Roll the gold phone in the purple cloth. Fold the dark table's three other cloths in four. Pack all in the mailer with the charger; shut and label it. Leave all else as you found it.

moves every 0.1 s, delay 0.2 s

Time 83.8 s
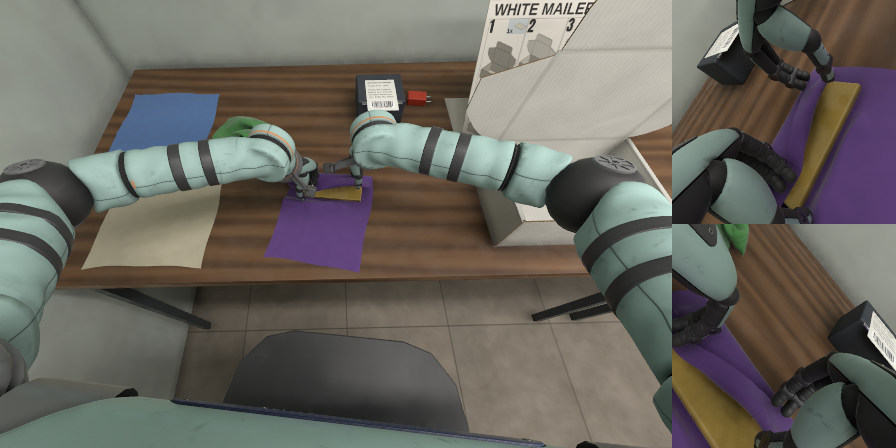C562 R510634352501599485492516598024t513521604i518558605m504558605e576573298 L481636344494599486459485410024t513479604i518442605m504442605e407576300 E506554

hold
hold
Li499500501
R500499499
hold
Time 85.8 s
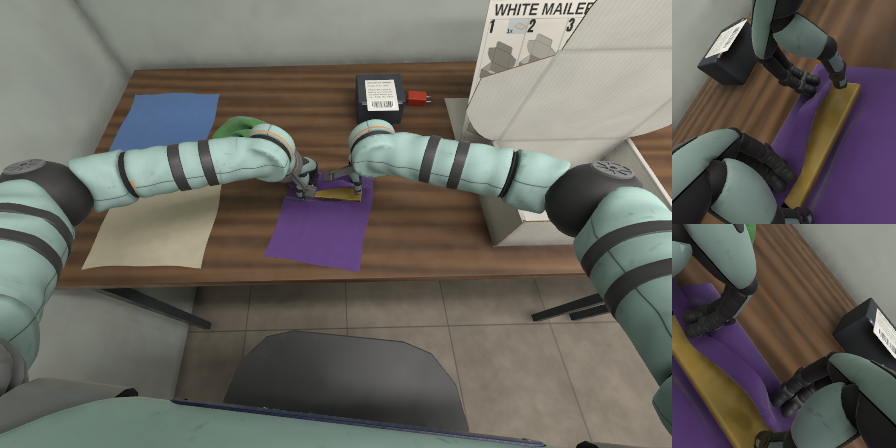C562 R510636347501599485492515599024t513521604i518558606m503558605e577575297 L481636344494599486459485410024t513479604i518442605m504442605e407576300 E506554

R498499488
R498499488
R499499489
R499499490
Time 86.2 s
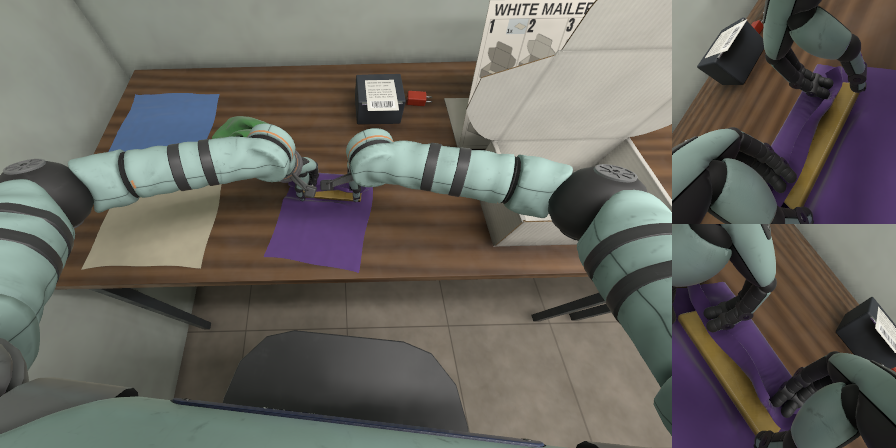C562 R509636343501599485492515599024t513521604i518558606m504558605e578576297 L481636344494599486459485410024t513479604i518442605m504442605e407576300 E506554

R499499492
R500499494
hold
Li501500500
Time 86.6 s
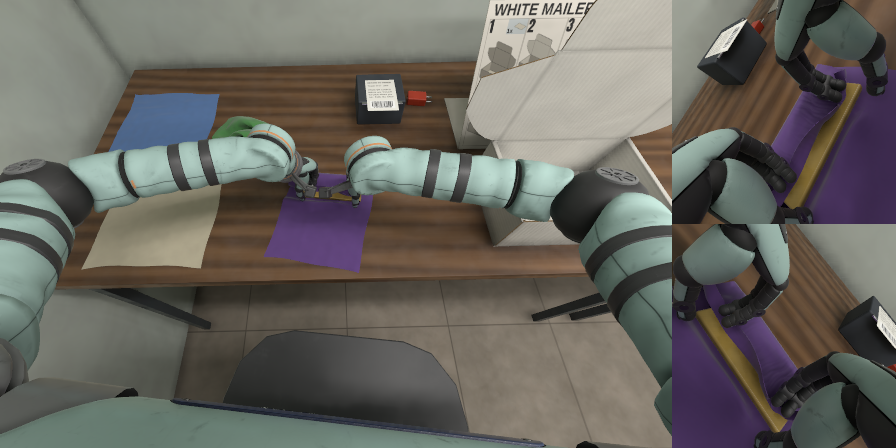C562 R509636340501599485492515599024t513521604i518558606m504558605e579576296 L481636344494599486459485410024t513479604i518442605m504442605e407576301 E506554

R500499499
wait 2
R500495499i500499499 L500494498
R500490498 L500490498i499500500e499492503
R500487496501500500500 L500487497
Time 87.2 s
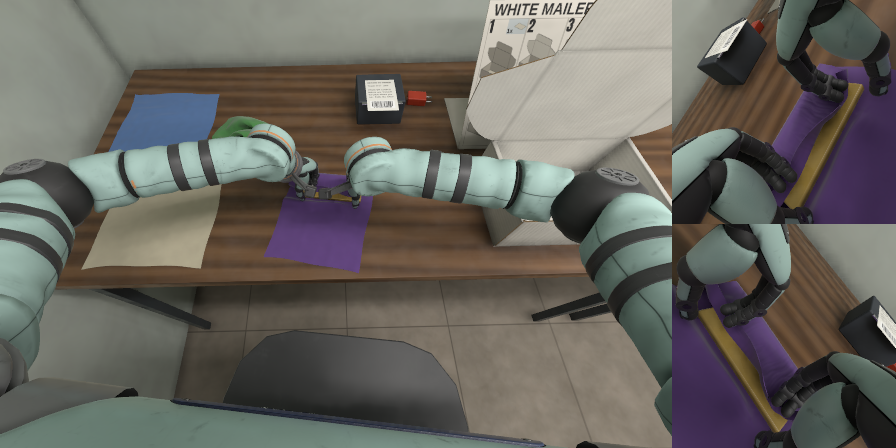C562 R508635339501599485492515599024t513521604i518558605m504558605e579576296 L481635344494599486459485410024t513479604i519442605m504442605e407576301 E506554

R500486494502500500500 L499486494501500499500
R500488489503500500500i500501501 L497488489503499498500
R499491483503501500500 L493491483504499498500
R498494477504501501500 L490494477503499499500
